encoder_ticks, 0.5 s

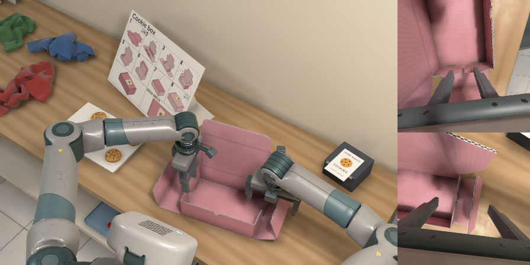R joints 74 33 -79 106 -114 89 -107, 629 -120 103, 23 6 -97, -3 -100 -6, 128. L joints 83 30 -92 91 83 -84 -31, 645 151 80, 1 0 -100, -100 4 -1, 51. Torso joints 767. Base. Camera -402 -285 1581, 62 24 -75, 33 -94 -2
2891,2418,1152,3258,753,3059,836,128,2993,2395,999,3085,2996,1091,1692,51,767,0,0,2048

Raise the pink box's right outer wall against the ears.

2863,2427,1197,3115,923,3025,679,128,2975,2392,991,3075,2983,1109,1687,53,765,0,0,2048
